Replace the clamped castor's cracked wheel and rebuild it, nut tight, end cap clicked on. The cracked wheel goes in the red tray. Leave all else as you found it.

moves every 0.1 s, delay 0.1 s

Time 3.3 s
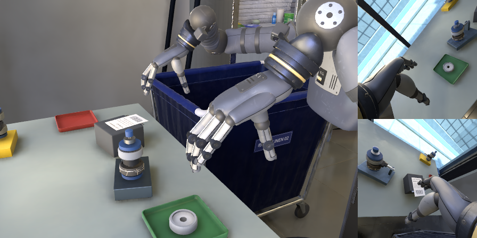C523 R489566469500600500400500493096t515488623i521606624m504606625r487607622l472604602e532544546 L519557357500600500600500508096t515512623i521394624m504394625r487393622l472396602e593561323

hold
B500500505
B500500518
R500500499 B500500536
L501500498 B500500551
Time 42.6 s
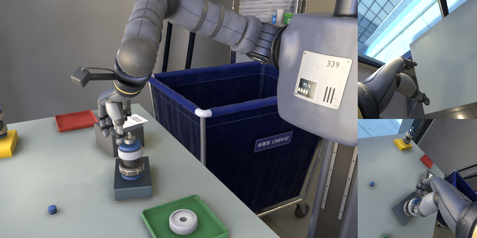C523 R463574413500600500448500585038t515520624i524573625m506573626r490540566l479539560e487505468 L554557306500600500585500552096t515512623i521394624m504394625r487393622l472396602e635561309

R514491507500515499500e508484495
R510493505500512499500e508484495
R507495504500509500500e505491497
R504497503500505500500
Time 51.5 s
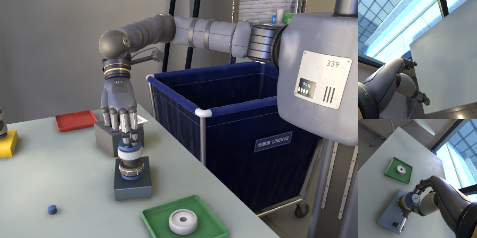C523 R469578417500600501505501400034t515522625i524571626m506572625r490541564l478540558e488525517 L554557306500600500585500552096t515512623i521394624m504394625r487393622l472396602e635560309

R501500500500539500500r500499501
R500500500500539500500r500499501e502484497
R499500499500540500500r500499501
R499499500500542500500
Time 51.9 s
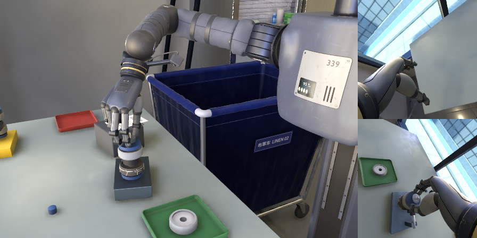C523 R469578417500600500449500414034t515522625i524571626m506572625r490540565l479540559e489519517 L554557306500600500585500552096t515512623i521394624m504394625r487393622l472396602e635561309

R500499500500546500500e492487474
R500499500500550501500
R499500499500552501500e490484453
R499500499500554500500
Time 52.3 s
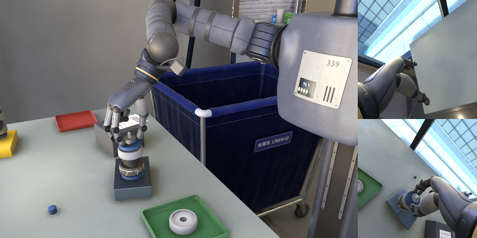C523 R469578417500600500410500456034t515522625i524571626m506572625r490540566l479540559e486515508 L554557306500600500585500552096t515512623i521394624m504394625r487393622l472396602e635560309

R500500499501555500500
R501500500501555500500e495496447
R501501500501554499500e500492450
R501501500501554499500e506484453
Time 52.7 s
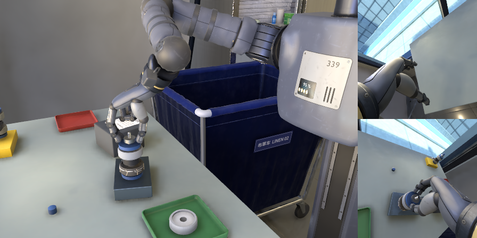C523 R469578416499600499409500542034t515522625i524571626m506572625r490540566l479540559e483510482 L554557306500600500585500552096t515512623i521394624m504394625r487393622l472396602e635561309

R500500500501554500500e510481456
R500499500500554500500e511485462
R500499500500553500500e509492469
R500499500500550500500e508495475
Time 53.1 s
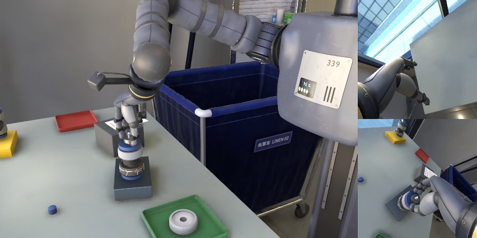C523 R469578417500600500457500590034t515522625i524571626m506572625r490540566l479540559e487505468 L554557306500600500585500552096t515512623i521394624m504394625r487393622l472396602e635561309

R500500500500532500500e506495485
R500500501500512500500
hold
hold
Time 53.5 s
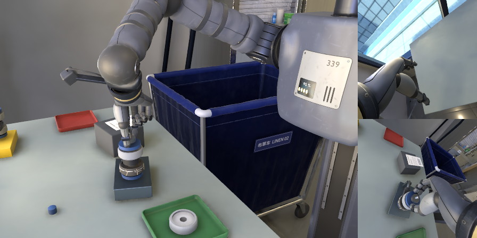C523 R469578416500600500504500600034t515522625i524571626m506572625r490540566l479540559e489503461 L554557306500600500585500552096t515512623i521394624m504394625r487393622l472396602e635560309

hold
hold
R500501499
hold
hold
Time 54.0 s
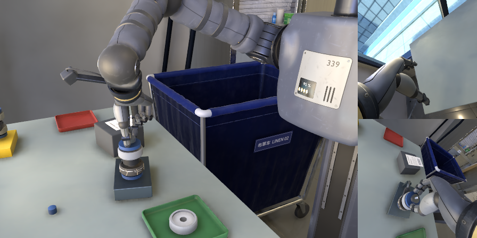C523 R469578416500600500504500600034t515522625i524571626m506572625r490540566l479540559e489503461 L554557306500600500585500552096t515512623i521394624m504394625r487393622l472396602e635560309

hold
Rt500506500i500494500m500495500
hold
Rt500506500i500494500m500495500
R500500500500499500500t500505500i500494500m500495500
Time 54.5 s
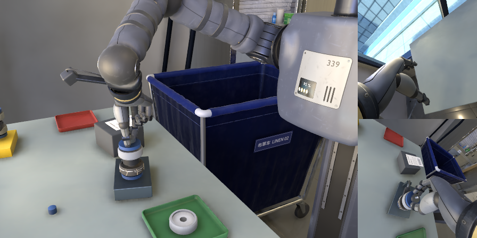C523 R469578416500600500504500600025t515527625i524566626m506567625r490540566l479540559e489503461 L554557306500600500585500552096t515512623i521394624m504394625r487393622l472396602e635560309

Rt499500500i500499500m500495500
R500500500500499500500t500501499i499498499m500499499
R500500500500497500500t500508497i499495498m500497498
R500500500500494500500t501515496i499492498m500495498r500500497l500500497
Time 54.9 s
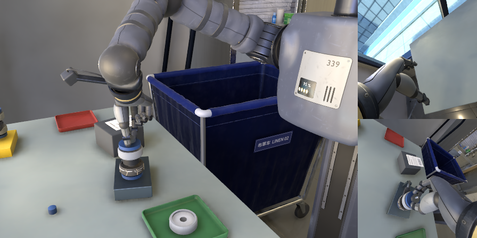C523 R469578417500600500501500600022t515528624i524564625m506565625r490540566l479540559e489503461 L554557306500600500585500552096t515512623i521394624m504394625r487393622l472396602e635560309

R500500500500488500500
R500499500500479500500t501512497r500500497
R500500500500465500500m500495498r500500497l501501498e503488512
R500500501500454500500t501512497l501501498
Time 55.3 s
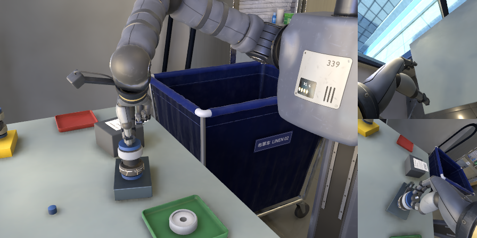C523 R469578416500600500470500595020t516529624i524563626m506564625r490540562l479540556e490501464 L554557306500600500585500552096t515512623i521394624m504394625r487393622l472396602e635561309

R500500501500449500500m500494498r500500497l501501498
R500500501500448499500t500515496i498492498m500494498r500500497l500500498e500489532
R500500500500448499500t500516495m500493497l500500498e496500541
R500500500500448500500t500517495i498491497r500501498l500500498
